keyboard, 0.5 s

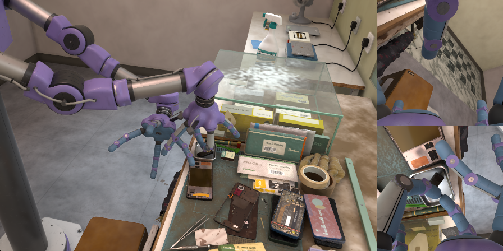R 76 682 894, 2 100 8, -36 -7 93, 3, tips 0 -11 163, 136 0 165, 0 12 162, -136 0 166. L -97 704 837, -16 31 -94, 0 -95 -31, 195, tips 0 137 159, 138 0 161, 0 -138 162, -138 0 162. Camera 725, 2 56 83, 100 -4 0

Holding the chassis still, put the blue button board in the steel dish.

R> a1 f26 w12 q1 x3
